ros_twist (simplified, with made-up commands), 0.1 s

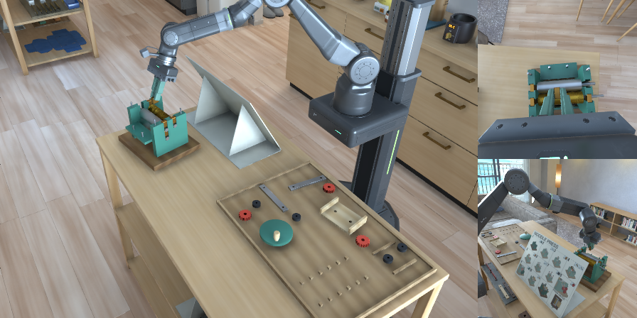R 733 -300 216, 42 8 -90, 17 -98 -1, 11. Base. Camera 1235 1060 1073, -41 -66 -63, -85 53 0

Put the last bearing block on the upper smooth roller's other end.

twist: {linear: {x: 0.082, y: -0.206, z: -0.030}, angular: {x: 0.00, y: -0.02, z: -0.06}}
gripper: {position: 0.000}
cmd_vel: {linear: {x: 0.000, y: 0.000}, angular: {z: 0.00}}
